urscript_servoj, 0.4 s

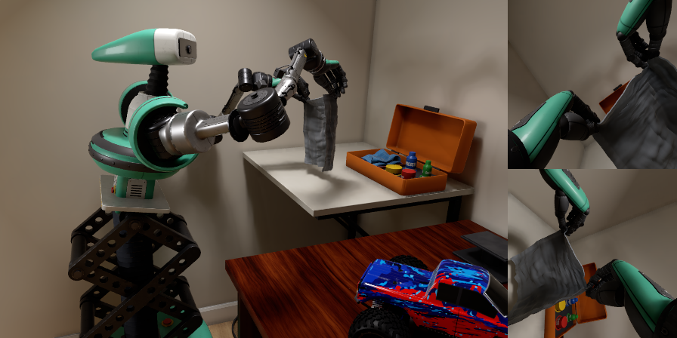R joints 126 54 -85 103 84 -54 -5, 603 -133 315, 57 -7 -82, 53 80 30, 0, tips 16 47 124, 21 60 125, 4 47 126, -12 47 122, -27 49 109. L joints 71 23 -41 121 7 -84 45, 591 42 280, 70 -9 -71, -70 9 -71, 0, tips 14 -39 126, 21 -51 126, 4 -52 126, -13 -47 122, -27 -49 109. Torso joints 189. Base. Camera -102 -1298 498, 33 89 -31, 94 -35 1
servoj([2.1973, 0.9401, -1.4844, 1.7932, 1.4660, -0.9427, -0.0882]) # right
rq_move(255) # right
set_thumb([0.016, 0.047, 0.124]) # right
set_index([0.021, 0.060, 0.125]) # right
set_middle([0.004, 0.047, 0.126]) # right
set_ring([-0.012, 0.047, 0.122]) # right
set_little([-0.027, 0.049, 0.109]) # right
servoj([1.2444, 0.4067, -0.7159, 2.1032, 0.1201, -1.4626, 0.7862]) # left
rq_move(255) # left
set_thumb([0.014, -0.039, 0.126]) # left
set_index([0.021, -0.051, 0.126]) # left
set_middle([0.004, -0.052, 0.126]) # left
set_ring([-0.013, -0.047, 0.122]) # left
set_little([-0.027, -0.049, 0.109]) # left
set_torso([0.189])
set_base([0.000, 0.000, 0.0000])

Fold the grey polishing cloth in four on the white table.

rq_move(254) # right
set_thumb([0.016, 0.055, 0.121]) # right
set_index([0.020, 0.056, 0.124]) # right
set_middle([0.005, 0.044, 0.124]) # right
servoj([1.0683, 0.1807, -0.5372, 2.1067, -0.0288, -1.4723, 0.5343]) # left
set_thumb([0.016, -0.054, 0.121]) # left
set_index([0.021, -0.043, 0.123]) # left
set_middle([0.004, -0.048, 0.124]) # left
set_ring([-0.013, -0.048, 0.122]) # left
set_base([0.000, 0.000, -0.0001])
